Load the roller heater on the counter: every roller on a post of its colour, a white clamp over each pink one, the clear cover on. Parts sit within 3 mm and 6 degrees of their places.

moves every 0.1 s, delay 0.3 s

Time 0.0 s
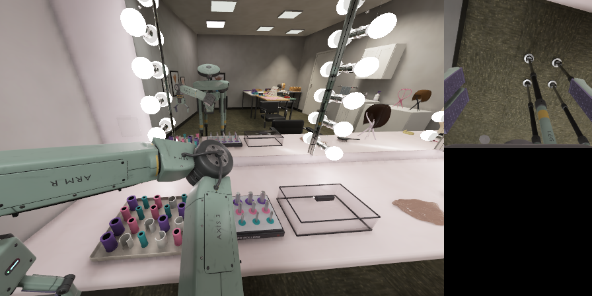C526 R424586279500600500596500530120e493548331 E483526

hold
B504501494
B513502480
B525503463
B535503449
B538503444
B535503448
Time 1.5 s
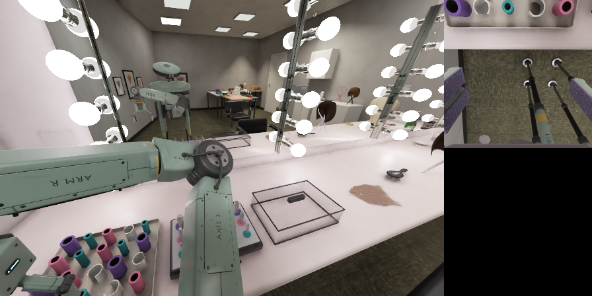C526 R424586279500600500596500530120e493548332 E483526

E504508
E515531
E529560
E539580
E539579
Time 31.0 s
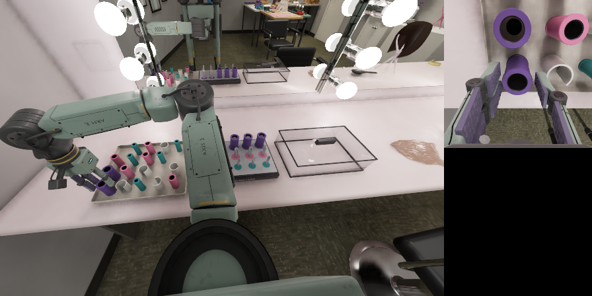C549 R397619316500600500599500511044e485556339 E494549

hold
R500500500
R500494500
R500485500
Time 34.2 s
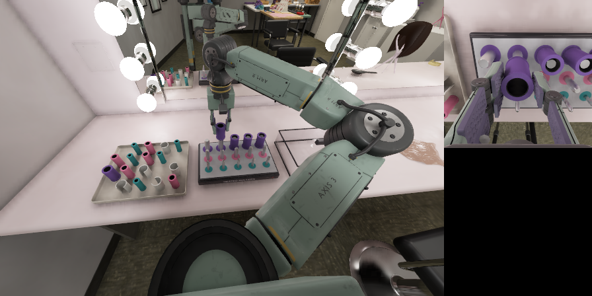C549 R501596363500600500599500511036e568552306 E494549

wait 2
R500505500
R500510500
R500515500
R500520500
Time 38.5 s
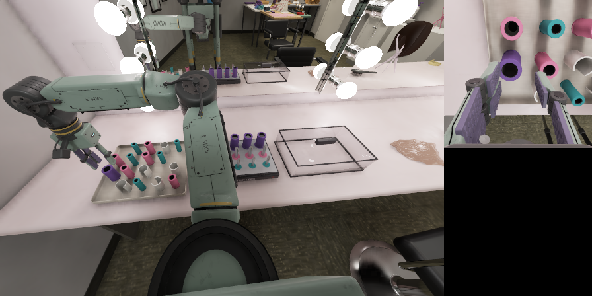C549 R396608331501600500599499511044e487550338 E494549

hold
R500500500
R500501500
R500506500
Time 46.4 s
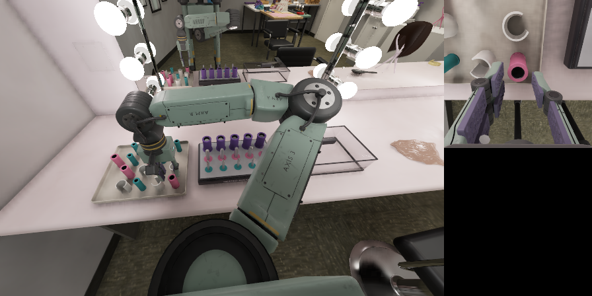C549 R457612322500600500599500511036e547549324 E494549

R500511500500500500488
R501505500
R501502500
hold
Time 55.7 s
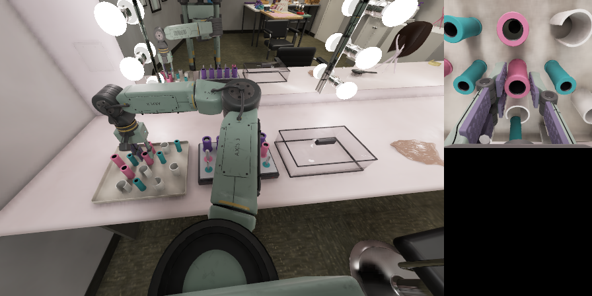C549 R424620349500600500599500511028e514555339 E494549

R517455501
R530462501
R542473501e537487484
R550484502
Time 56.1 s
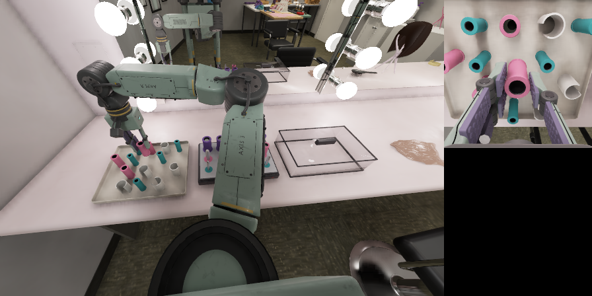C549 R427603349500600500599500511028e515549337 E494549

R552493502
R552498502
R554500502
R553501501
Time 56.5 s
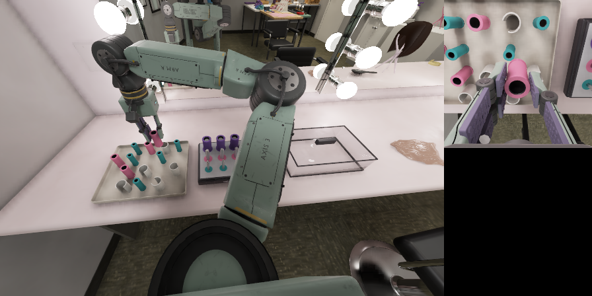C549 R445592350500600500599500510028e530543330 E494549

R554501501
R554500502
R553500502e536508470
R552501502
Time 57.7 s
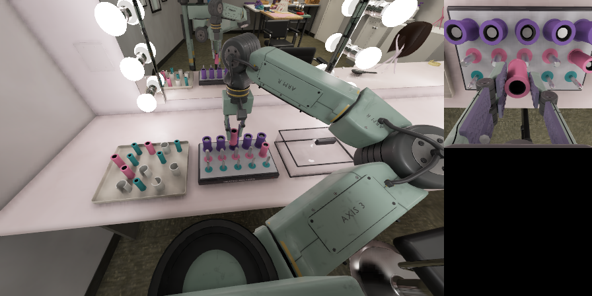C549 R515592352500600500599500511028e577552293 E494549

R513510501
R504507500
hold
hold
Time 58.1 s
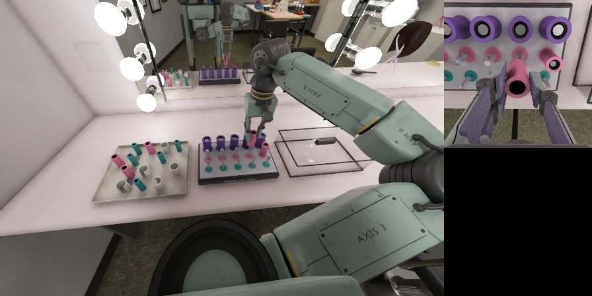C549 R530595353500600500599500511028e582552282 E494549

hold
R500505501
R500510500
R500516500
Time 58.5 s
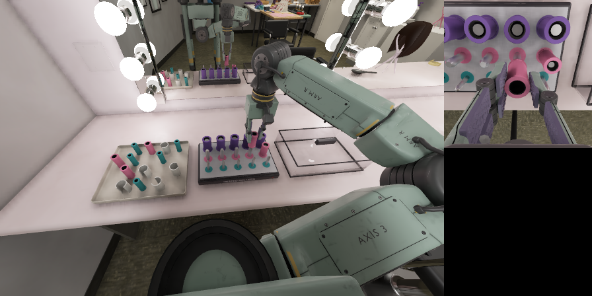C549 R531596353500600500599500511028e582553281 E494549

R500520500
R500524500
R500526500
R500521500
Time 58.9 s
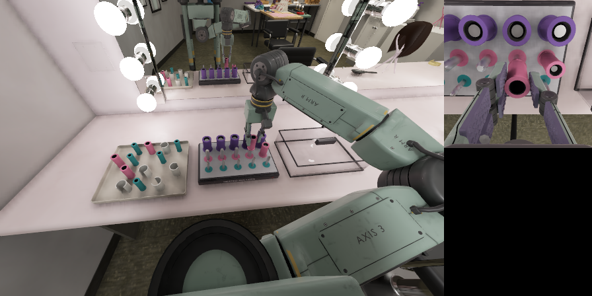C549 R531601353500600500599500511028e583555281 E494549

R500514500500500500510
R500507500500500500508
hold
hold
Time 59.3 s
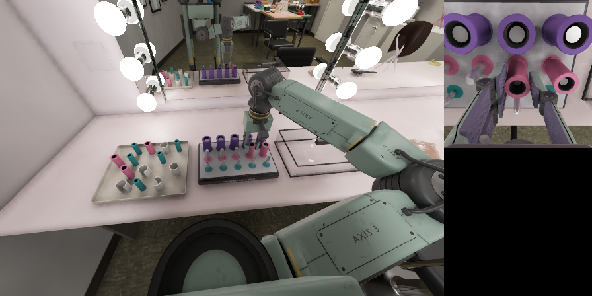C549 R531611353500600500599500510028e584560281 E494549

hold
hold
R500496500
R500490500
R500482500
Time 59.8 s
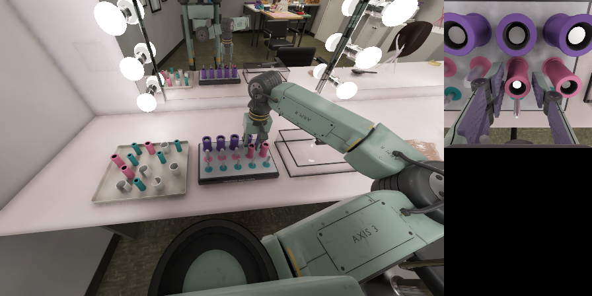C549 R531612353500600500599500510036e584561281 E494549

R497476500
R483476502
R467482504
R455491505e484485528
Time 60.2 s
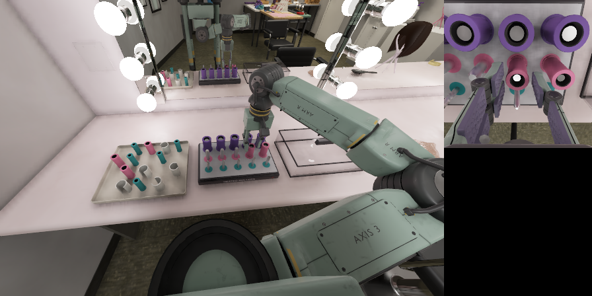C549 R531606353500600500599500511036e584559281 E494549

R449499505e481487532
R447502505e479490534
R449503505e478493533
R448502506e474493534
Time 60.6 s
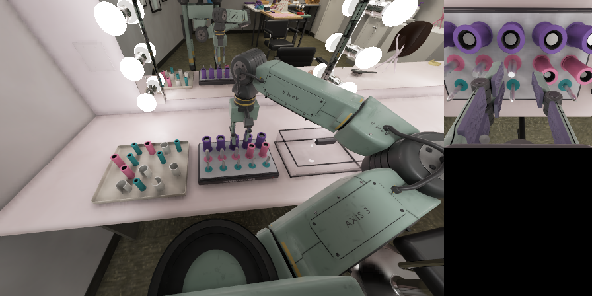C549 R515600355500600500599500510036e579553289 E494549

R449503506e472494533
R449503506e470494532
R448502505
R448503505
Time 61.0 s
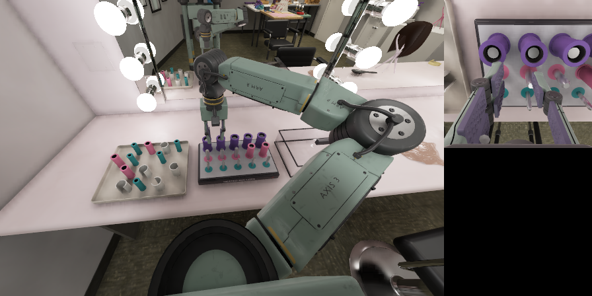C549 R492601357501600500599499510036e568548304 E494549

R448503506e464506532
R448504506e462514533
R448505505e460511529
R449505505
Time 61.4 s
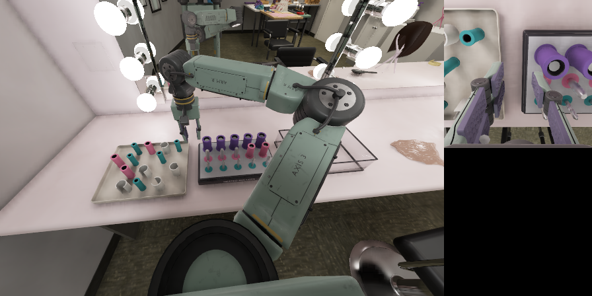C549 R470602359501600499599499510036e553546319 E494549

R449505505
R449505505
R450505506
R454507505
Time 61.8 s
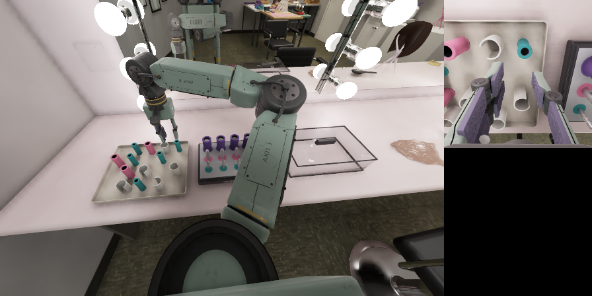C549 R447604361501600499599499510036e534550332 E494549

R461511504
R476512503
R489511502
R498507501501500501500
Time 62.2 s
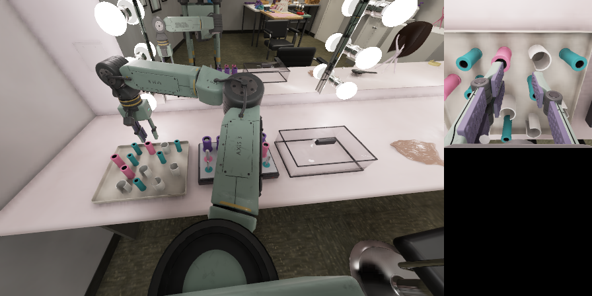C549 R426607363501600499599499510036e514552338 E494549

hold
hold
hold
R500505500
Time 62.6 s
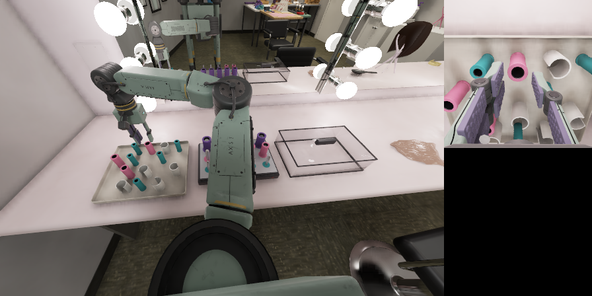C549 R421611364500600500599500510036e508554339 E494549

R500511500
R500518500
R500521501
R500517501
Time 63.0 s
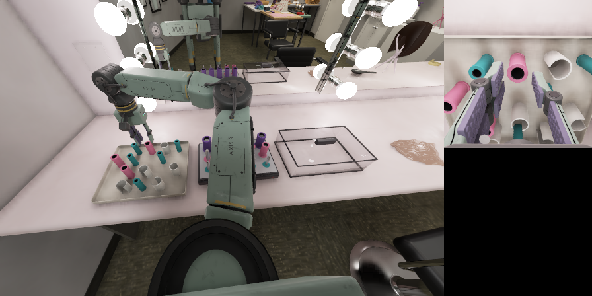C549 R421613364500600500599500510036e508554340 E494549

R500511500500500500488
R500505500
R500502500
hold
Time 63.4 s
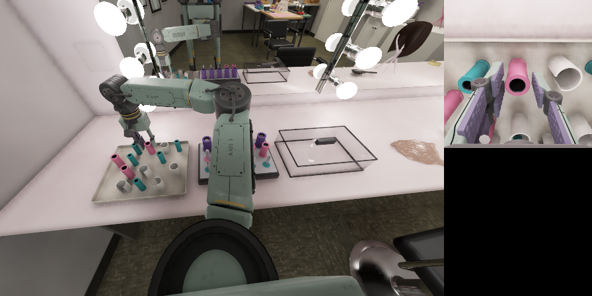C549 R421620364500600500599500510036e508558340 E494549

R500499500
R500494500
R500486500
R500473500
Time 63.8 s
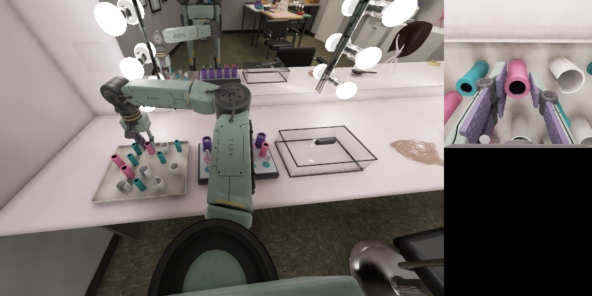C549 R421621364500600500599500510028e508559341 E494549

R501462500
R509455499
R518455497
R531463495
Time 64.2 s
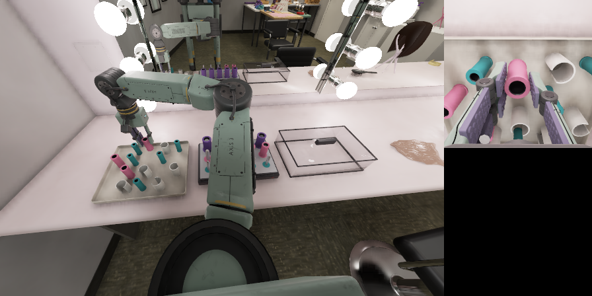C549 R421612364500600500599500510028e508556340 E494549

R542473494
R549484494
R552493493e547495483
R554498493
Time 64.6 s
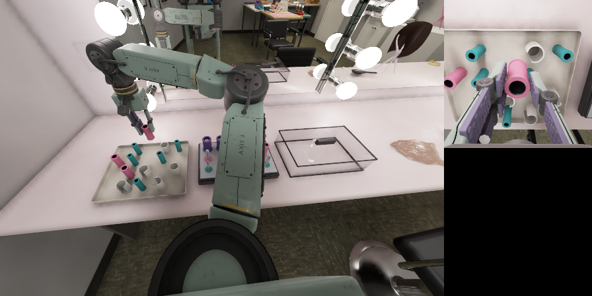C549 R431595362500600501599500510028e515547336 E494549

R553500493
R553501493
R553501493
R554501492
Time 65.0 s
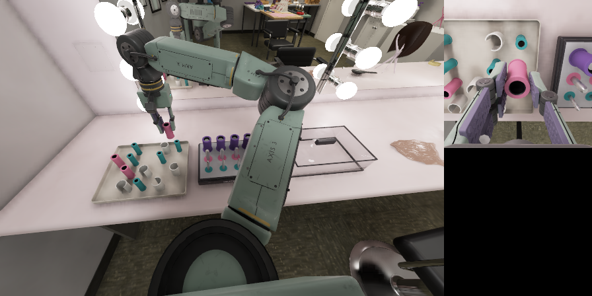C549 R454591360500600501599500510028e535545329 E494549

R553501492
R554501493
R552500493e533508467
R553500493e531508465
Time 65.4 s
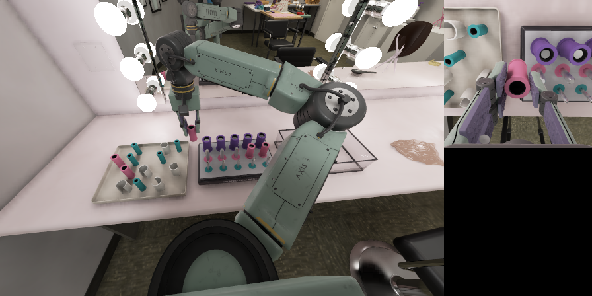C549 R477592356500600501599500511028e554548318 E494549

R551500493e528507465
R548503494e523497462
R542506494e518495464
R527509496e511501478
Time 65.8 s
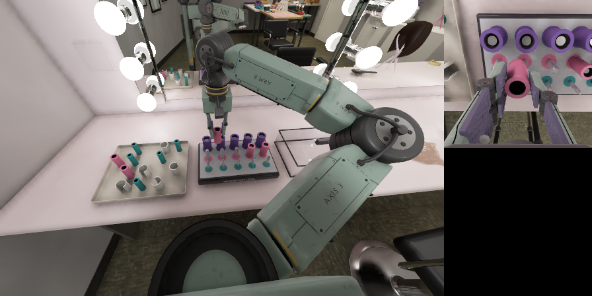C549 R500591353499600500599500511028e570552304 E494549

R513510499
R504507500
R501502500
hold
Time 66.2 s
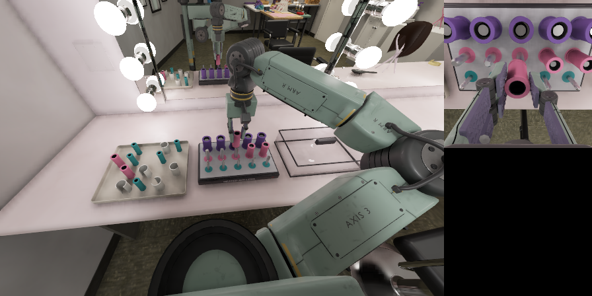C549 R515594351500600500599500511028e578552290 E494549

hold
R500504500
R500510500
R500516500
R500520500
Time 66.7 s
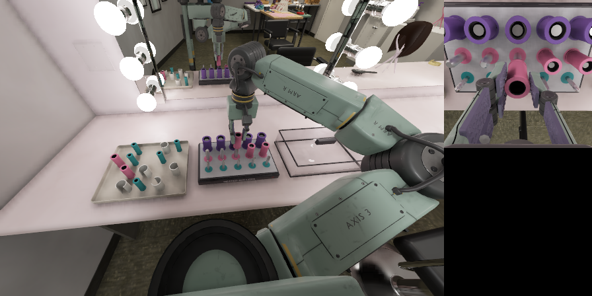C549 R516596351500600500599500511028e579553289 E494549

R500525500
R500526500
R500521500
R500513500500500500510
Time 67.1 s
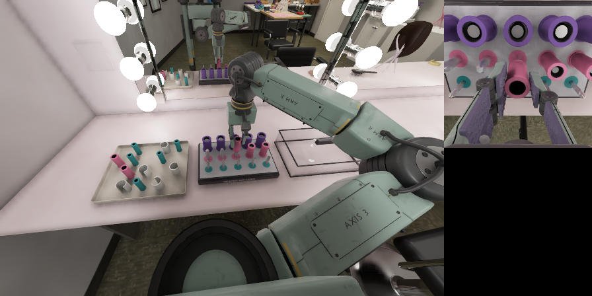C549 R516602351500600500599500510028e580556289 E494549

R500507500500500500508
hold
hold
hold
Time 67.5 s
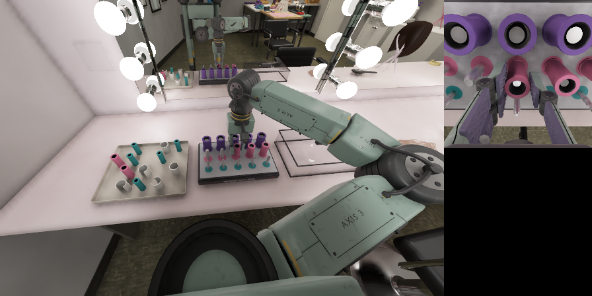C549 R516611351500600500599500510029e581561289 E494549

hold
R500496500
R500490500
R500482500
R497476500
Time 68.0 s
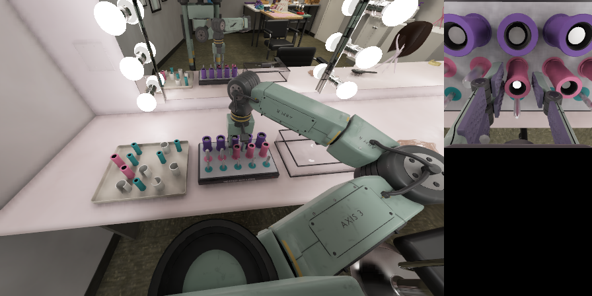C549 R516612351500600500599500510036e581561289 E494549

R483477498
R467482494
R456491492e483484523
R451500492e481486526
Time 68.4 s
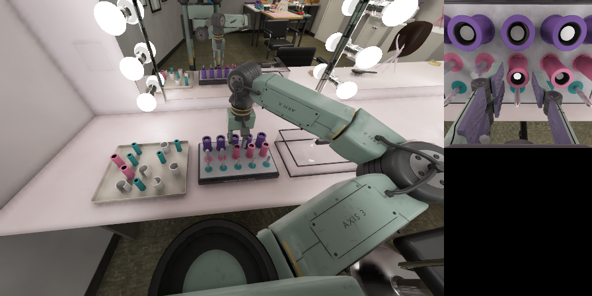C549 R516604351500600500599500510036e580558290 E494549

R449504491
R449504491
R450503491
R449503491
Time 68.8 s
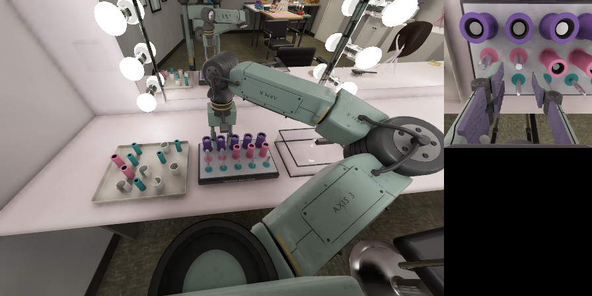C549 R499600348501600500599499510036e573551299 E494549

R450503492
R450503492e465506534
R450504491e463509533
R450504491
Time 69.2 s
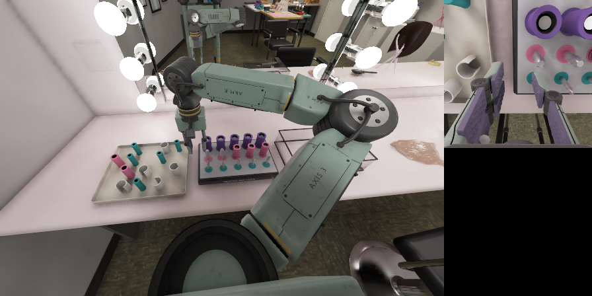C549 R476602344501600500599499510036e560547313 E494549

R450503491
R450503492
R450504492e453512524
R450503491e455514521
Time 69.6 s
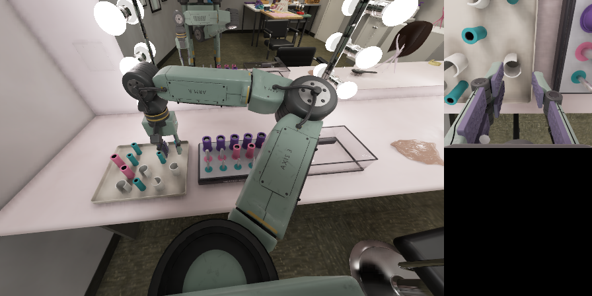C549 R454603340501600500599499510036e543547326 E494549

R451504491e454506514
R450504491
R455507493
R464510494
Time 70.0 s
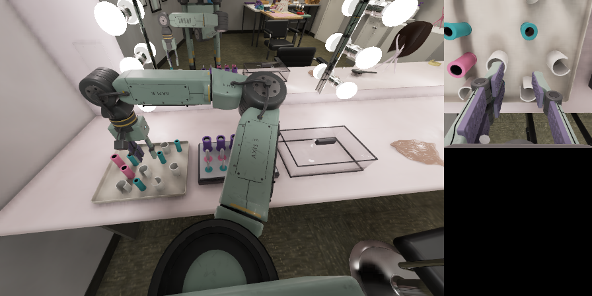C549 R432605336501600500599499510036e522550336 E494549

R477511496
R489511499
R497507500
hold
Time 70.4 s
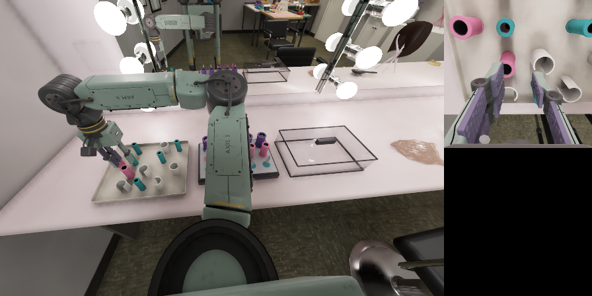C549 R413608333501600500599499510036e502551339 E494549

hold
hold
R500505501
R500511501
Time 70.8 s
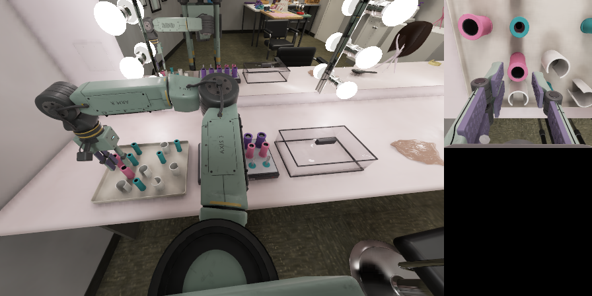C549 R410611332500600500599500510036e499552339 E494549

R500518500
R500521500
R500517500
R500510500500500501488
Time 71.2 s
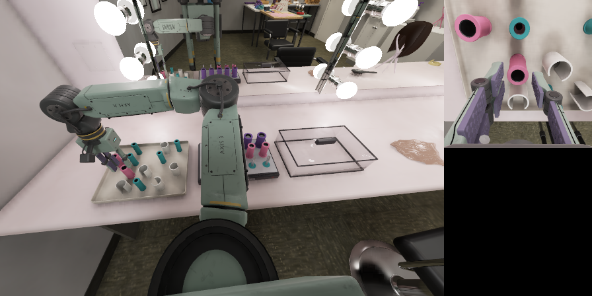C549 R410614332500600500599500510036e500553340 E494549

R500505500
R500503500500500500500
hold
R500500500
